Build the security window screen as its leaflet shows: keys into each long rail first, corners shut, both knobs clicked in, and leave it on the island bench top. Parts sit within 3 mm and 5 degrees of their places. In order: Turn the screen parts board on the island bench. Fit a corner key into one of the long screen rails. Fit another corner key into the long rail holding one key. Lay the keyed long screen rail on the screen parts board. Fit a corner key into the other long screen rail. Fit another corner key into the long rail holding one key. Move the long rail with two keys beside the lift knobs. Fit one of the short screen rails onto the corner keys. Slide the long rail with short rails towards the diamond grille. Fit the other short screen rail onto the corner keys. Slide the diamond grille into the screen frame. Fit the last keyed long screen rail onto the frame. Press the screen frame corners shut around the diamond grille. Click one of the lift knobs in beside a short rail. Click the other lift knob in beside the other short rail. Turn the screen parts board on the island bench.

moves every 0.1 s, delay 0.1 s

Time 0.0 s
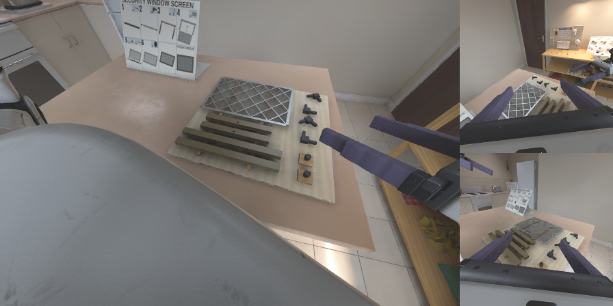C554 R556549302461530587592512537128e596591204 L474506337585538535540496408128e389550308 E535554

hold
Re509493493
Re522482483
Re529474478
Re529471478
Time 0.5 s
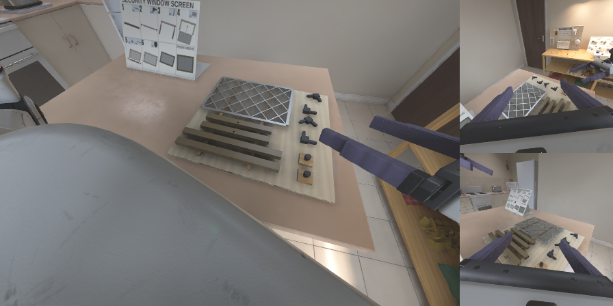C554 R556550302461530587592511537128e601588200 L474506337585538535540496408128e389550308 E535554

Re526469479
Re523467480
Re520466482
Re517467485
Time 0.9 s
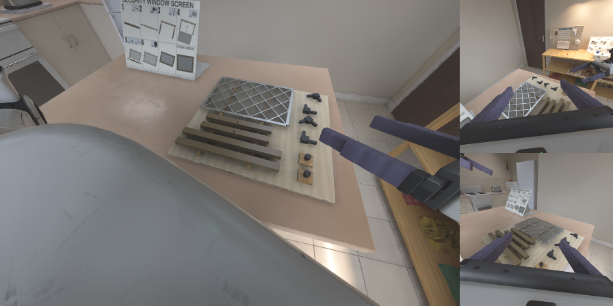C554 R556549302461530587592511537128e612574192 L474506337585538535540496408128e389550308 E535554

Re515467487
Re512468489
Re509473491
Re505483495
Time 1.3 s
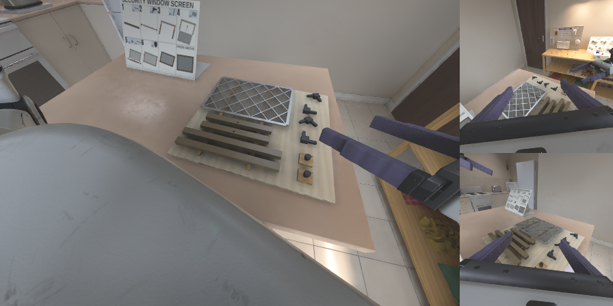C554 R556549302461530587592512537128e619560186 L474506337585538535540496408128e389550308 E535554

hold
hold
hold
B497500506
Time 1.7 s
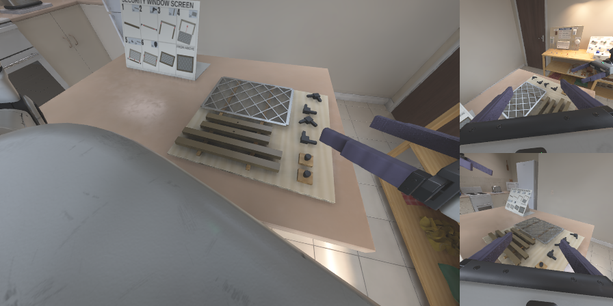C554 R556549302461530587592512537128e621556184 L474506337585538535540496408128e389550308 E535554

B489500520
R498500500 B478499537
R497499499 L497499498 B469499551
L497499498 B464498560
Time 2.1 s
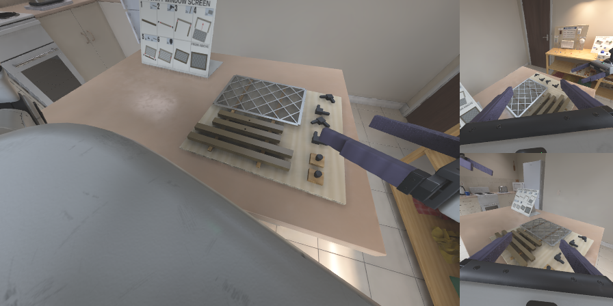C554 R556550302461530587592512538128e621556183 L474506337585538535540496408128e391550311 E535554

B462498565
R500500500 B462498565
B466498559
B472498548
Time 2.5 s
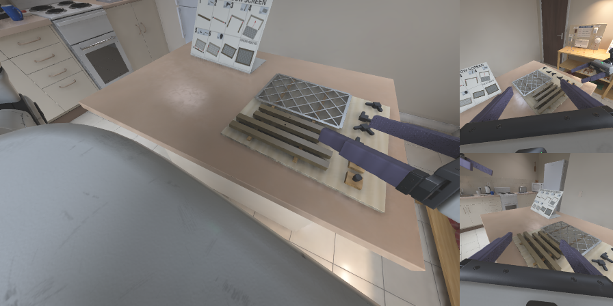C554 R556549302461530587592512537128e621556184 L474506337586538535540496408128e392550312 E535554

B481499533
B491500516
R502501500 L503501502
hold
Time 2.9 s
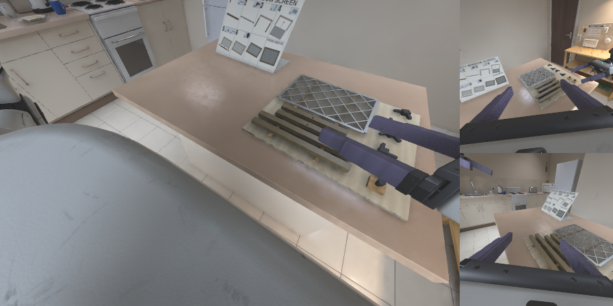C554 R556549302461530587592511537128e621556185 L474506337586538535540496408128e389550308 E535554

R501500500 L501500500
hold
hold
hold
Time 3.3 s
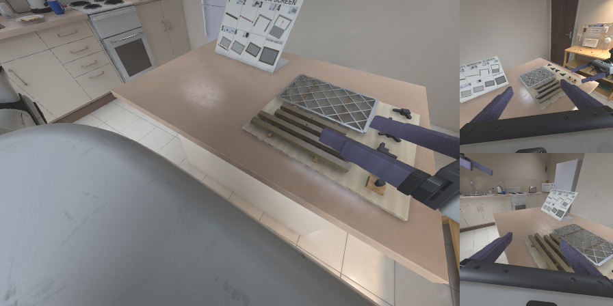C554 R556549302461530587592511537128e621556184 L474506337585538535540496408128e389550308 E535554

hold
E488497
E462492
E428485
E400479
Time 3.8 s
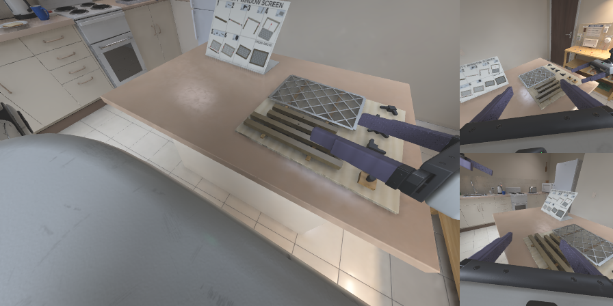C553 R550550307453530583588512545128e624556195 L465507334582538543548496412128e382550297 E530553

E385475
E388476
E410480
E444488
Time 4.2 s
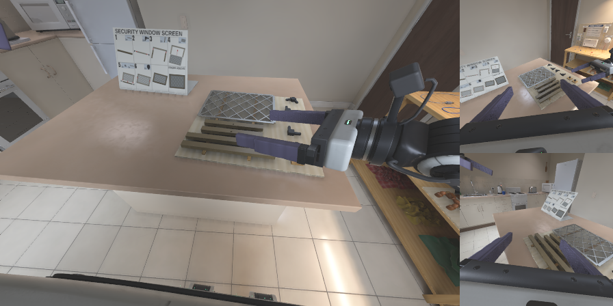C547 R509552319420530553558512581128e627558254 L421509305553538575582496444128e364552234 E503547

hold
hold
hold
hold
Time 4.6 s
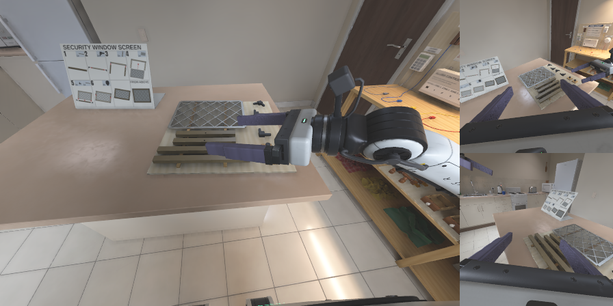C546 R496552319414530541546512588128e622559271 L411509293542538582590496456128e365553215 E495545

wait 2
R510506505496504497460 L502512510498498501460
R520512511492508494460 L504526521496495501460
R528516515489511492460 L505536528495494501460
R533519518486513490460 L506540532495493502500
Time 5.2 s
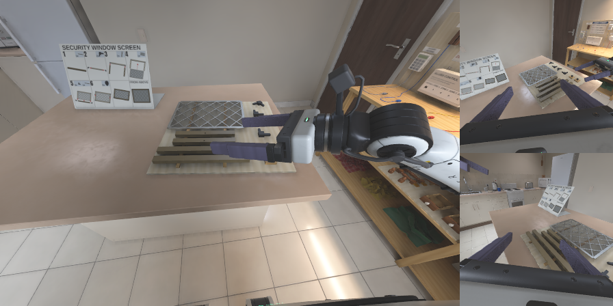C546 R502556322419539545554515583116e624556270 L413517299538542583592495460128e366555215 E495545

R536520519485514488460 L506542534495492502460
R538521519485515488460 L506542534495492502460
R539522518485515488460 L506542533494492502460
R539521518484515488460 L506542533494492502460
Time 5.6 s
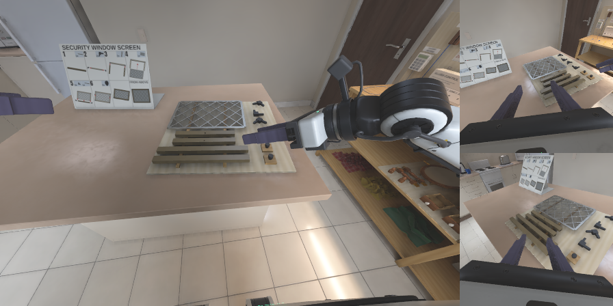C546 R516564330436559549571521568047e624553271 L415533312529549583595495470066e365554213 E495545

R539520518484515488474 L506542534495492502460
R539521517485515488500 L505542534495492502474
R538520516485515488500 L504541534495492502500e503425517
R539520516485516488500 L505541533494492502500e511425532
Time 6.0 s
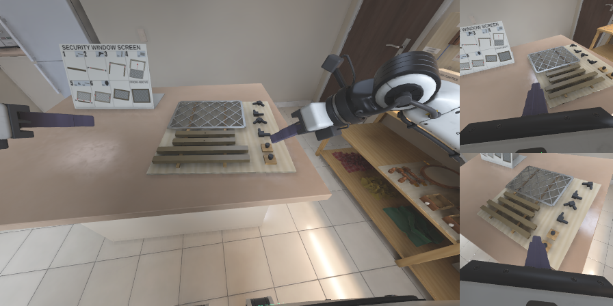C546 R533573338459579545587520545000e622550275 L417552327517557580598496482000e363534215 E495545

R539519516485516487500 L506543533494492502500
R538519515485515488500 L506543534495493502500
R536520514486514489500 L506542533495493502500
R533521512487513489500 L507541532495493501500
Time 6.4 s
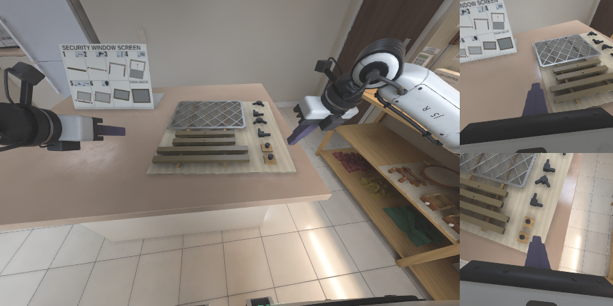C546 R550582345484594531598511519000e616548282 L419570342506564576600498494000e370507233 E495545

R524523509491509492500 L507540526496494501500
R514524505495505495500 L504538518498496501500
R506521502498503498500 L502530509499498500500
R501517500 L500523503
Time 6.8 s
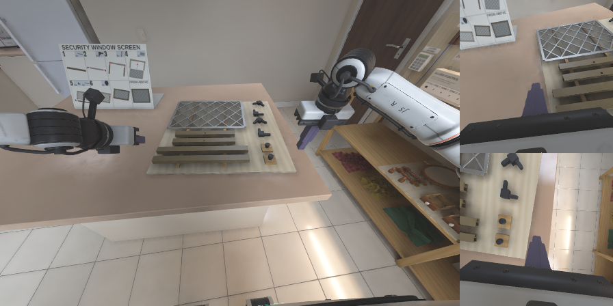C546 R561592349499598518600501504000e612549286 L422588353498569572600500502000e379506254 E495545

R500509500 L500512501
hold
R500500500
L500500500
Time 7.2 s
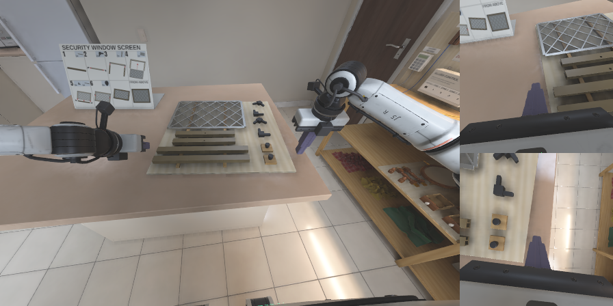C546 R562596349499598517600500503000e612551285 L422595354498570572600500503000e379510257 E495545

hold
Le497507499
Le492516497
Le490522496
Le491519495
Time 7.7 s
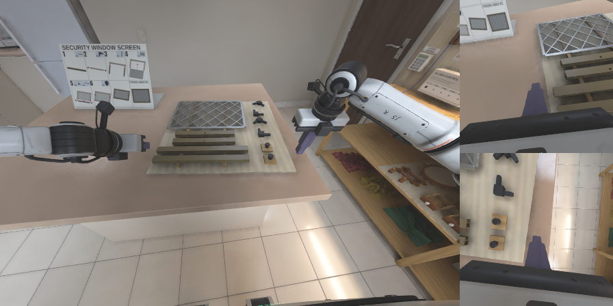C546 R562596349499598517600500503000e612551285 L422595354498570572600500503000e377513257 E495545

Le494513496
hold
hold
hold
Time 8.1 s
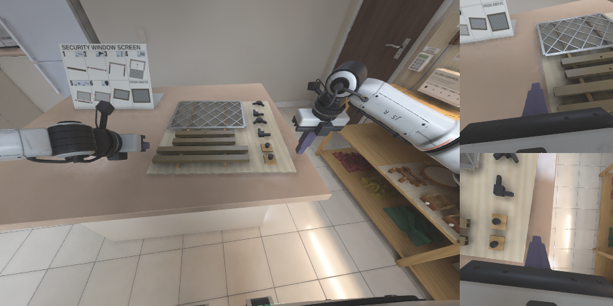C546 R562596349499598517600500503000e612551285 L422595354498570572600500503000e375519255 E495545

L490495493e495493488
L479489485e491487476
L470484477e488484464
L465482473e484492453
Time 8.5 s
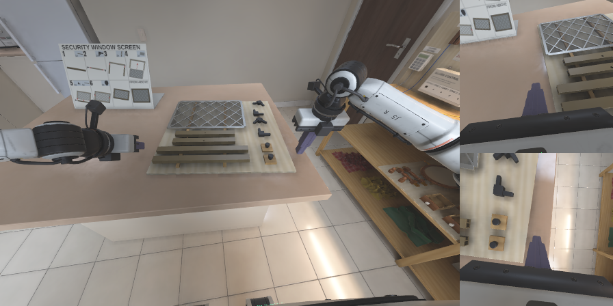C546 R562596349499598517600500503000e612551285 L417592350498570572600500503000e373516250 E495545

L463482472e481509446
L462482472
L465483474
L471486477
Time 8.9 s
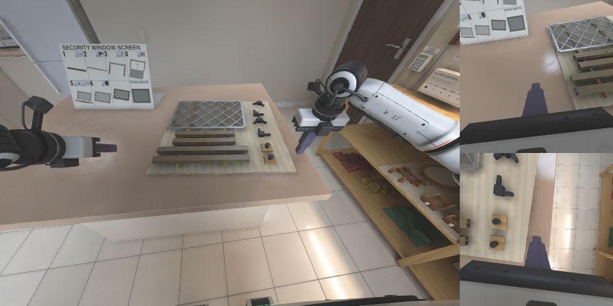C546 R562596349499598517600501503000e612551285 L401584338498569572600499503000e365520227 E495545

L477489482
L482492486
L489496492
L496499497
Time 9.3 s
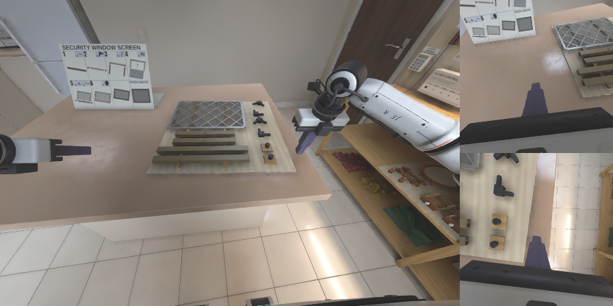C546 R562596349499598517600500503000e613551285 L391579330499569572600499503000e363542212 E495545

hold
hold
L499500500
hold
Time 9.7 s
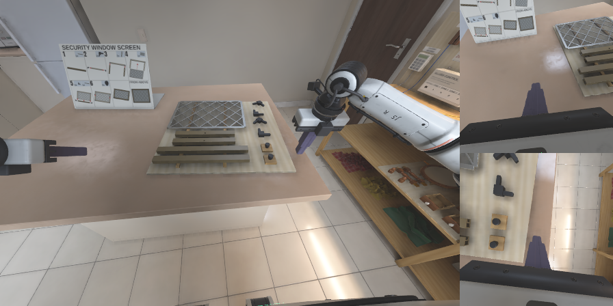C546 R562596349499598517600500503000e612551285 L390578329498570572600500503000e364543212 E495545

L498502500500499500500
L497504500500498499500
L496505501500497498500e501508501
L496507501500497498500e502513502
L497508502500497498500e502512503
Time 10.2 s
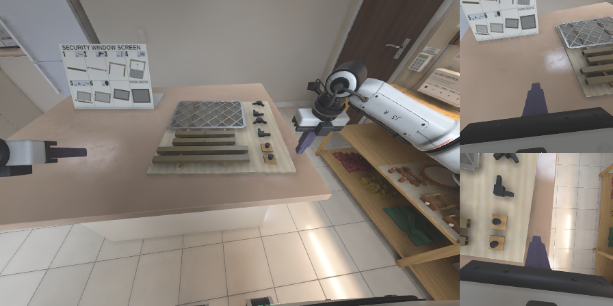C546 R562596349499598517600500503000e612551285 L389580329497570572600498506000e364546212 E495545

L498509503499496497500e501512503
L500510505499496497500e502514507
L503511506499497497500e503515510
L507511508499498497500e503516511
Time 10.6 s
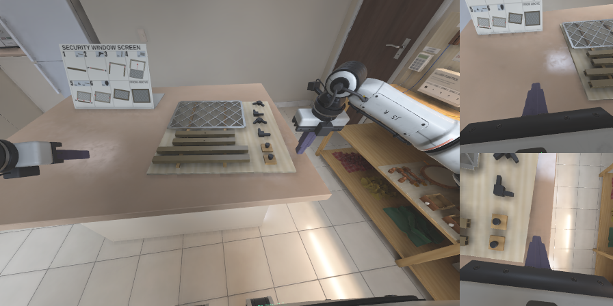C546 R562596349499598518600500503000e612551285 L388584331496571571599494511000e365551214 E495545

L511511510500499497500
L514510512500499497500
L517508513500500498500e505513519
L521506514499501498500e504508521
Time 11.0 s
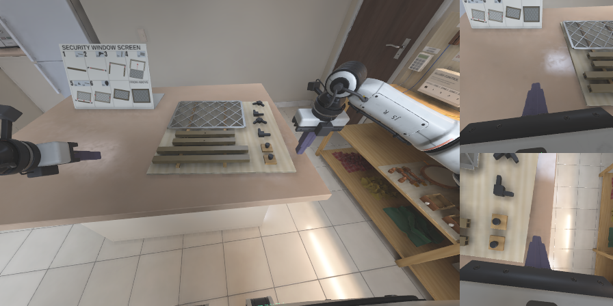C546 R562596349499598518600500503000e612551285 L393589335498571570599490513000e366558220 E495545

L523505515500501499500e505506523
L524503516500502500500e506505525
L524500516500503501500e506503525
L524498516501503502500e506500525
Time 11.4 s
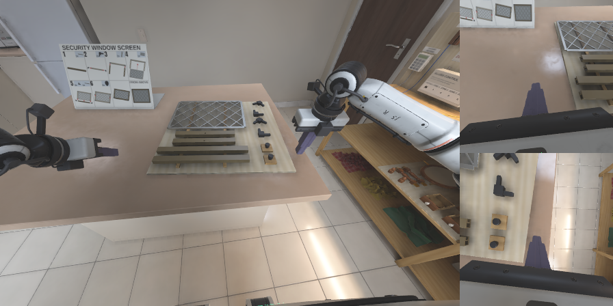C546 R562596349499598518600500503000e612551285 L403591342500572570599489512000e369561230 E495545

L522497515501503503500e505498523
L521495513501503503500e505496522
L519494512501503504500e505495520
L516495510501503504500e505494518
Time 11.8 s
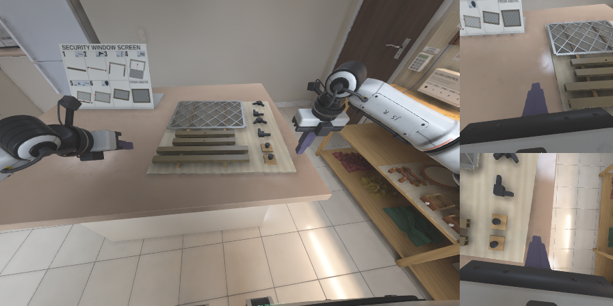C546 R562596349499598517600500503000e612551285 L414589349500571570600494507000e372560243 E495545

L513495509501502503500e504493515
L510495507501501503500e502493511
L508496505501501502500
L505498503501501501500
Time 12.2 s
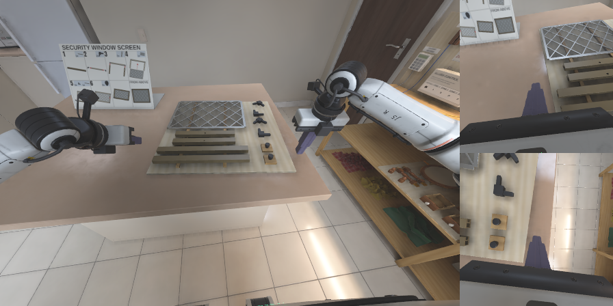C546 R562596349499598518600500503000e612551285 L418587352498570571600499504000e373558248 E495545

L502499502500501501500
L501499500
hold
hold
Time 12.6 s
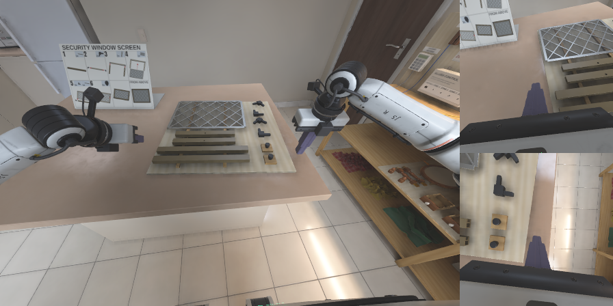C546 R562596349499598517600500503000e612551285 L420587353498570571600500503000e374558250 E495545

hold
R499506500 L502510501
R497511500 L504520501501500500500
R494513500 L505524502
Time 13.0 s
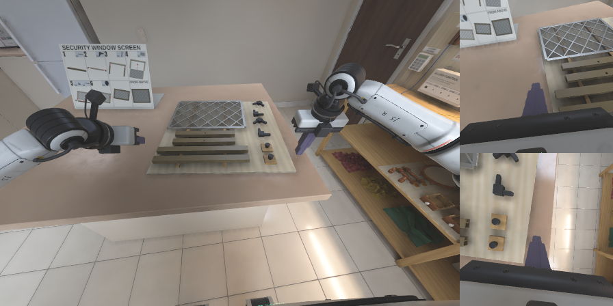C546 R561598349499598517600500503000e612551285 L420590353498570571600500503000e374558250 E495545

R491511500 L507523501
R488507500 L511520501
R486502500 L516515501
R487500499 L518508500e507505509
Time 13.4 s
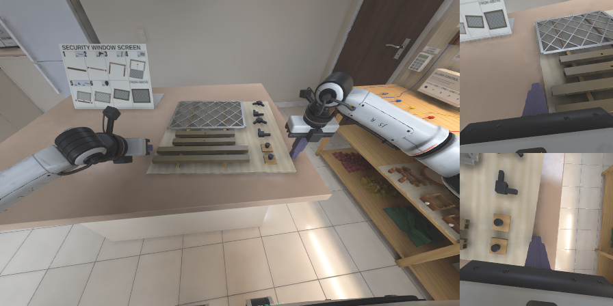C546 R557602349499598517600500503000e611553286 L425599354498569572600500503000e376563250 E495545

R487500499 L516502500
R485500494500500501500 L516502501500503498500
R481500488500502502500 L515502503500506497500
R477500482500503504500 L513502505500508497500
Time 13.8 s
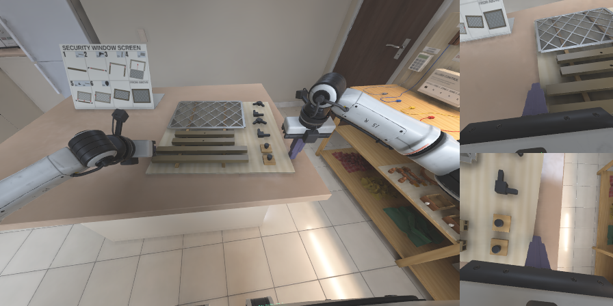C546 R556602347504598518600496500000e609553288 L426600355495569572600503504000e377564253 E495545

R475500477500504504500 L511502506500510496500
R471500471500507504500 L510502508499513496500
R467500465500509505500e497502502 L509502510499515496500
R461500459500511505500e495494506 L509502513499517496500
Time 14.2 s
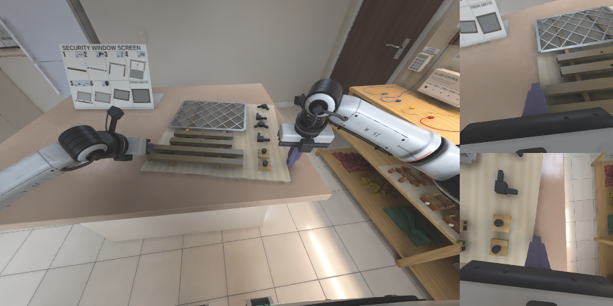C546 R551602337506598518599496488000e609555287 L422600359502570572600504493000e376562251 E495545

R458500456500513505500e491487511 L510502516500519495500
R453500456499515505500e483482518 L511502520500520495500
R451500458499516506500e474479522 L513502522499521496500
R451500464500516506500e469479523 L517502524499520496500
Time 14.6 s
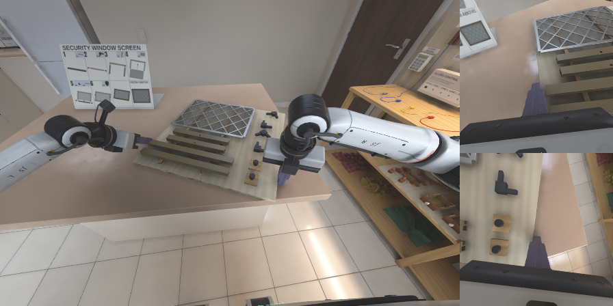C545 R538602318511598517594496466000e605549292 L418600368519570569595503470000e375559252 E495545

R452500470500515505500e464482523 L519502524499519496500
R455500478500513505500e463485520 L521502521499518496500
R459500485501511506500e468486514 L521502518499516496500
R465500492501510506500e474487510 L522502514499513497500e521501524
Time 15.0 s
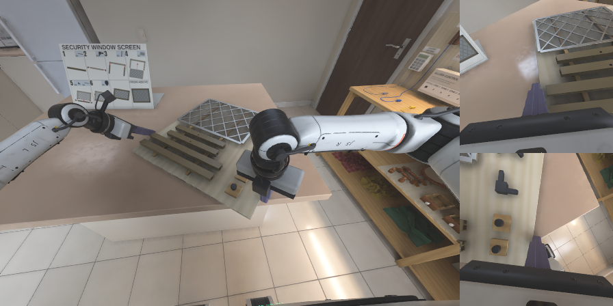C546 R524601304514598514584495446000e590540301 L417599379535570563586503449000e381559262 E495545

R470500496501508506500e480492507 L522501511499511497500
R475500500501506506500e485497505 L522501506498509496500
R479500502502504505500 L520501504498508496500
R488500501 L515501503
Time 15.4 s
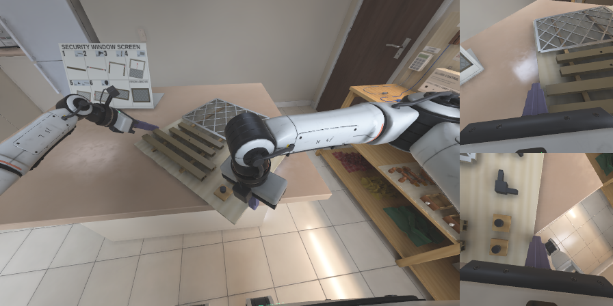C546 R516601299515598512578495438000e580535304 L419599386541570559580503441000e388558270 E495545

R497500499 L509501503
R505499495 L501500505
R510497491 L495498509
R508498494 L493497507
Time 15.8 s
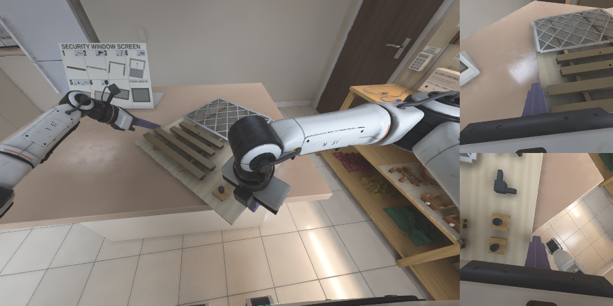C546 R517600297511598513577500437000e583535304 L419599389545569556578500437000e394556277 E495545

hold
hold
hold
R500488500 L500491501
